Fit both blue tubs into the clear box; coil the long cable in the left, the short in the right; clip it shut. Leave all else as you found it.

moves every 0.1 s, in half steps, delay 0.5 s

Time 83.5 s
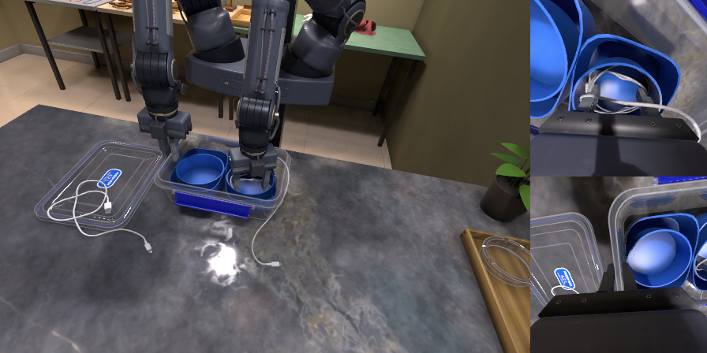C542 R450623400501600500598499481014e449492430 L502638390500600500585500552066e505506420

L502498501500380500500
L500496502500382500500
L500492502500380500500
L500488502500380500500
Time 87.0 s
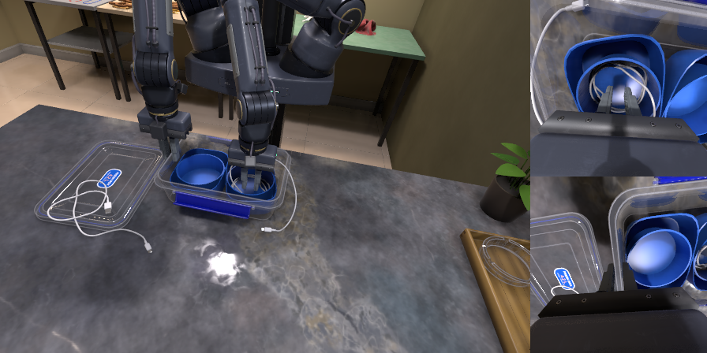C542 R450623400501600500598499481014e449491430 L502635390500600500401500515020e486515437

L502450500500608500500e533446499
L502466500498620500500e537452489
L500482502500622500500
L500492502500622500500
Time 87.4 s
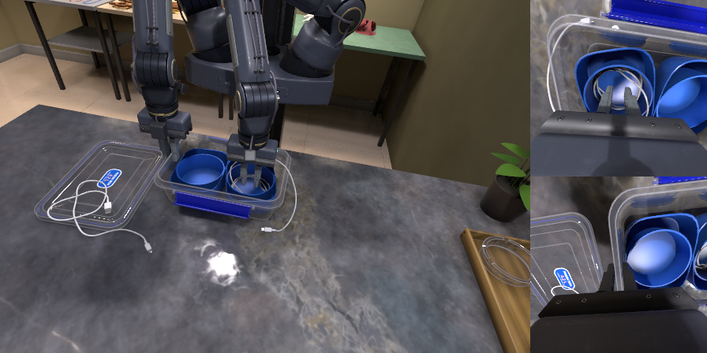C542 R450623400501600500598499481014e449491430 L501625387500600500401500517020e487509440

L502498501500622500500
L502500501500620500500
L500498502498620500500
L500498502498620500500
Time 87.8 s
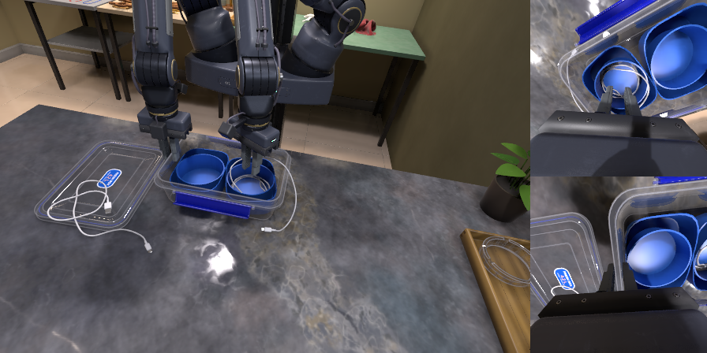C542 R450623400501600500598499481014e449491430 L501616386500600500442500581020e494499439

L500498502500618500500
R500500502 L500498502500620500500
L500498502500620500500
L500500502500620500500
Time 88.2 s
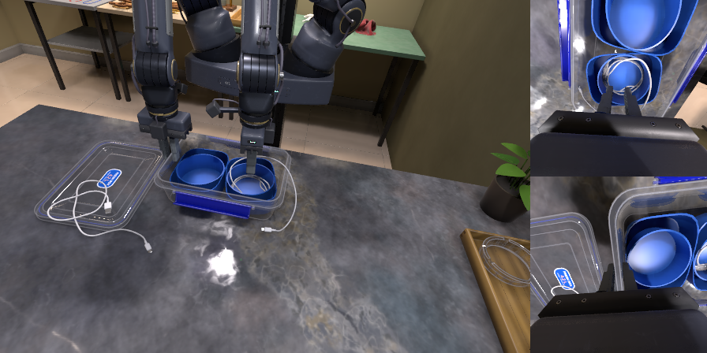C542 R450623400501600500598499481014e449491430 L502616387500600500528500596020e504493433

L500500500500622500500
L502498501498620500500
L500498502498622500500e536500479
L500500502500620498500
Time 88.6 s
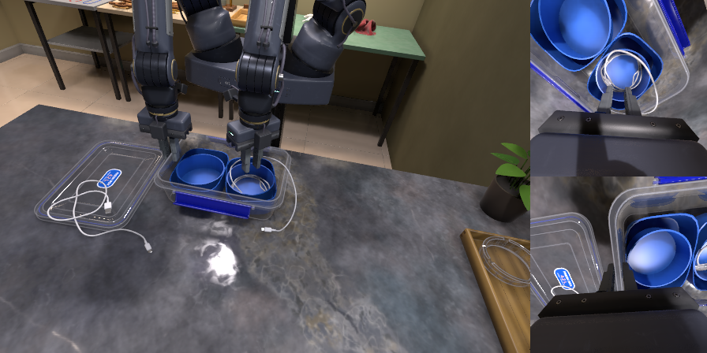C542 R450623400501600500598499481014e449491430 L501615387499600500592501539020e513490427

L500498502500622498500
L502498501500620500500
L502500501500620500500
L500498502498620500500
